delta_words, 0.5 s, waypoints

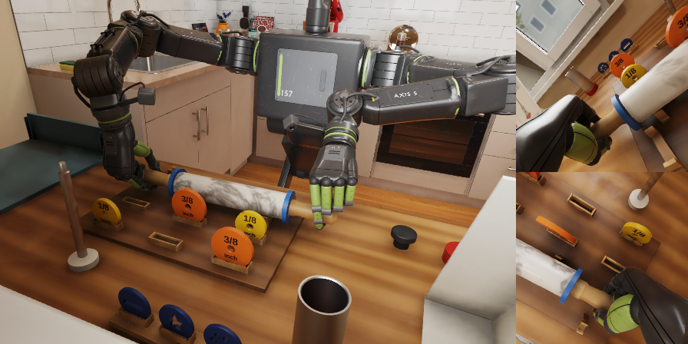R -200 338 650, 43 70 58, -26 70 -66, 2, tips 15 38 123, 15 65 124, 7 45 62, -10 43 56, -22 42 51. L 125 344 511, 1 95 -30, 36 28 89, 0, tips 16 -36 122, 17 -55 123, 6 -46 62, -10 -43 56, -22 -42 51. Camera 378, 2 44 90, 100 -4 0

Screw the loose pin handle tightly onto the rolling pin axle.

R up 2 tipnear 9 tipleft 4 open 22t500483501i499514501m500499504r500500503l501499503 L right 3 up 2 away 1 tipaway 12 tipright 5 open 23t499517502i499482502m500501504r500502504l501502503
